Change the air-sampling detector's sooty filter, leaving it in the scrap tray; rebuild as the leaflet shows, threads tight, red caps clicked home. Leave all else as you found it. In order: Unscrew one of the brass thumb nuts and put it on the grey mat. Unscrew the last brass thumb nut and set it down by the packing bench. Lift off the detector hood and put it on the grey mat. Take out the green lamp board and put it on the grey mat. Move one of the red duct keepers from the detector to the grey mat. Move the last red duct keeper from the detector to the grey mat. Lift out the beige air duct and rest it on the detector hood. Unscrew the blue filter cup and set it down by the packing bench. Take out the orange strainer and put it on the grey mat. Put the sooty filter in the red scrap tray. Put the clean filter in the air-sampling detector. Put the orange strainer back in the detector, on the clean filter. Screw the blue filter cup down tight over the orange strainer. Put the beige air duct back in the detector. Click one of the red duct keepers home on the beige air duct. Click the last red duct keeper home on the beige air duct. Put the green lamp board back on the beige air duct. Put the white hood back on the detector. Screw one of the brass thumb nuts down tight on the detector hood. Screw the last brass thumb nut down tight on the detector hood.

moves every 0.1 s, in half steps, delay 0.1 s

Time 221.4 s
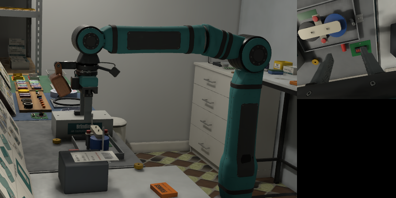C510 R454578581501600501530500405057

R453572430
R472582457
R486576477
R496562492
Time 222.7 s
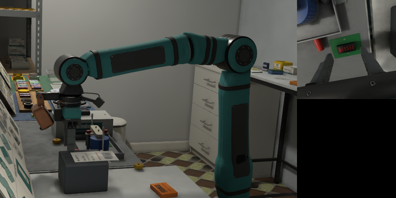C510 R448598571500600500530500405057

R499534502
R501538503
R502532501
R502526501
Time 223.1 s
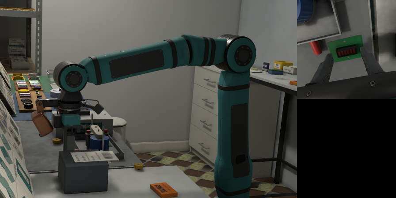C510 R447604571500600500530500405057

R502518501
R502512501
R501506503
hold
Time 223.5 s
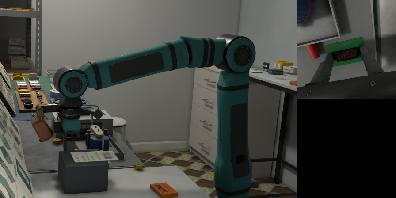C510 R448607571501600500530500405057

hold
R502498501499500502460
R502498501499500502460
R502498501500498500460
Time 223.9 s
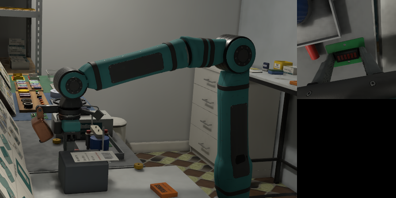C510 R447607571500600500530500405043

R502498501500498500490
R502496501500500500490
R502496501500500500490
hold
R502498501500500500500
hold
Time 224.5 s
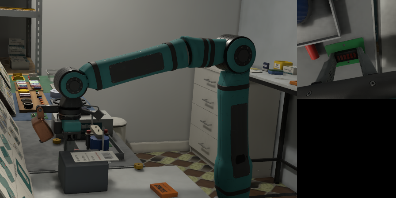C510 R448607571500600500531500405043

hold
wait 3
R501480503
R501458503
R501422503
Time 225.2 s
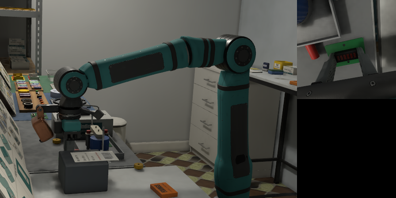C510 R448605571500600500531500405043

R501396503500498500500
R507376511500488500500
R514372521500472500500
R526388543500442500500
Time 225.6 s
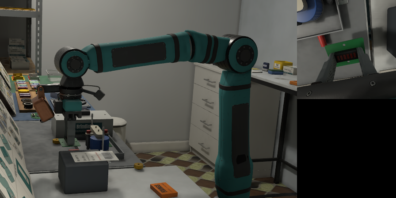C510 R448587572500600500536500407043

R536414561500414500500
R543448576500392500500
R548474584500384500500
R548490587501380499500
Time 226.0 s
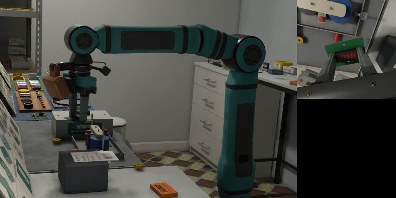C510 R454576583500600499579500439043

R549498586502380499500
R546500582502384499500
R544508576500392500500
R535526561500412500500
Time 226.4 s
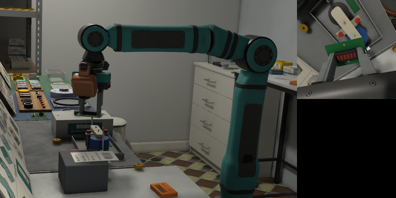C510 R462576597500600500600500501043

R526544546500436500500
R516548528502462500500
R509542514502480500500
R505530505
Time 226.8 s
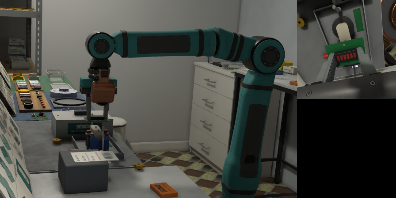C510 R465583603500600500596500530043

R504520501
hold
hold
hold
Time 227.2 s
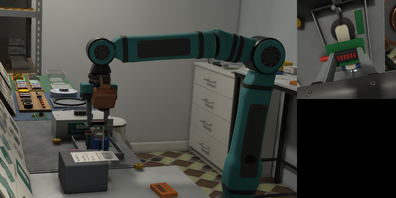C510 R465586603500600500595500531043

R502500501
R502502501
R502506501
R502510501
R502512501
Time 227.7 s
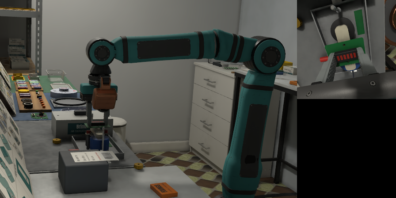C510 R465587603500600500595500531043

R502512501
R502512501
R502512501
R502512501
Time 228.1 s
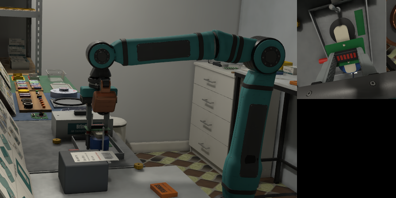C510 R465590603500600500595500531043

R502508501
R502498501
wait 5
R502498501500500500513
hold
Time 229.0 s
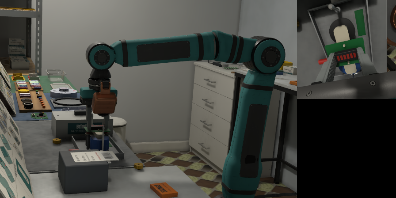C510 R465590603500600500595500531045

hold
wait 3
R502482501
R501462503500502500500
R496436511500512500500
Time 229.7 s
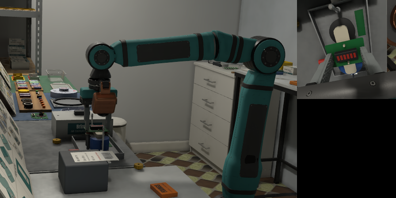C510 R465589603500600500595500531056

R491420527500528500500
R479430554500554500500
R471452581500578500480
R462476601500598500500
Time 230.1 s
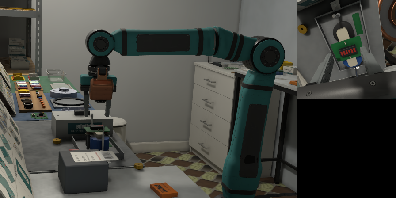C510 R463578608500600500599500512056

R457490612500608500500
R456496616502614500500
R456498616502614501500
R458498611503610501500
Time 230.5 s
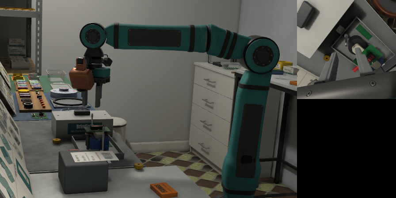C510 R456576626501600499588499453036

R461500603501602502500
R468498590501588501500
R472500573502572501500
R481504552502552501500
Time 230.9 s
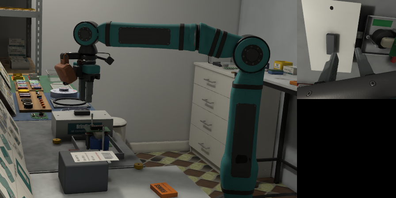C510 R449576643500600499549499413036

R489510535502534501500
R494512519502518501500
R498512510
hold
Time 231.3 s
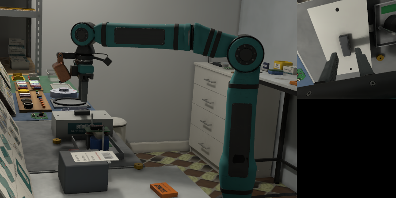C510 R447578649500600500531500405036

hold
hold
R503498499500502500500
hold
hold
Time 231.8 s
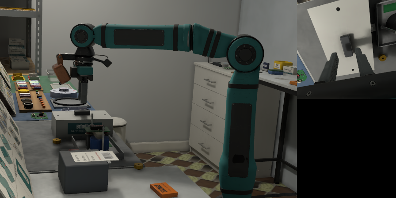C510 R447578649500600500530500405036

hold
R503512499
R503528499
R503542499
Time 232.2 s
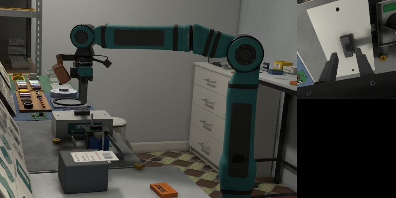C510 R447580649500600500530500405036

R502546501
R502540501
R502534501
R503524499
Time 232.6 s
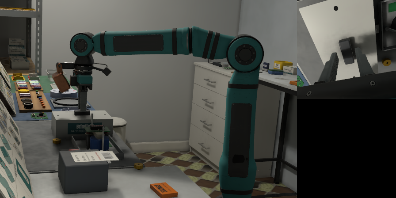C510 R447588649500600500530500405036

R503516499
hold
hold
hold
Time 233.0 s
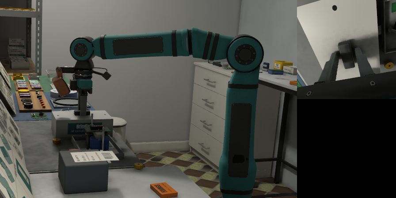C510 R447590649500600500530500405036

R503498499500500500464
hold
hold
hold
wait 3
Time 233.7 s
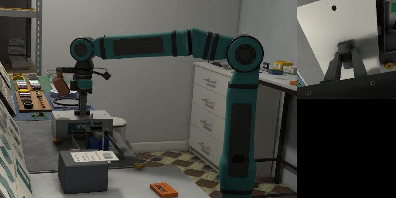C510 R447590649500600500530500405021

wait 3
R502478501
R502456501
R502420501
R503392499
R503370497500498500500
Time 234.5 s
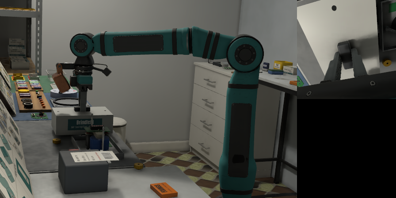C510 R447582649500600500530500405021

R506364489500492500500
R515374467500468500500
R527392437500440500500
R539428408500412500500
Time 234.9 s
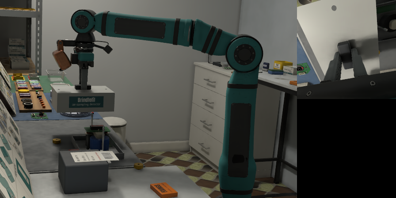C510 R448562646500600500539500408021

R547460389500394500500
R549484379500384500500
R551494376500378500500
R552496375499378498500
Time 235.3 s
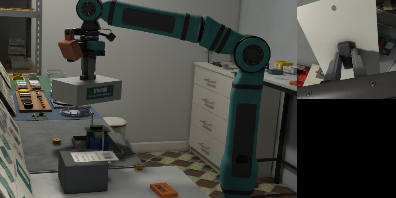C510 R455555629500600501584501446021

R551500378499382498500
R546514389497392499500
R539534406498408498500
R529564434498436500500
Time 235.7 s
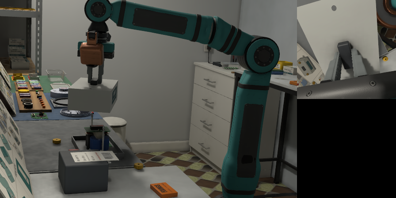C510 R462556609500600501600500508021

R518588462498464500500
R508596483
R503590497500494500500
R502570501500498500500
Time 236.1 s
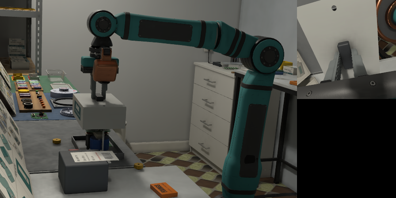C510 R465570603500600500595500530021

R504550501
R504532501
R502518501
R502508501
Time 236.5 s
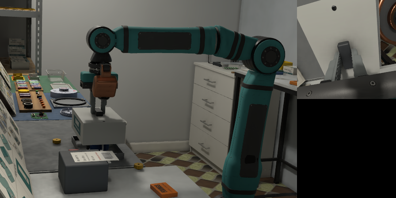C510 R465578603500600500595500530021

hold
hold
R502498501
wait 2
R502498501
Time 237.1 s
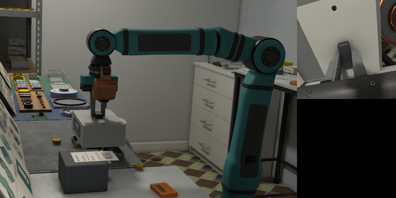C510 R465579603500600500595500530021

R502500501
R502504501
R502508501
R502510501
R502510501
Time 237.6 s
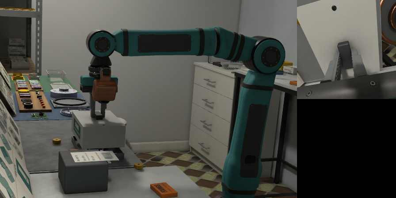C510 R465581603500600500595500530021

R502510501
R502510501
R502510501
R502512501
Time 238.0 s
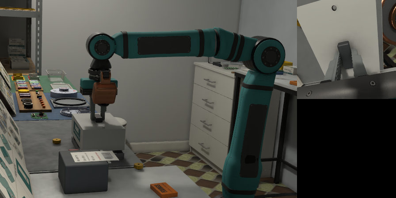C510 R465583603500600500595500530021

R502512501
R502510501
R502508501
R502496501
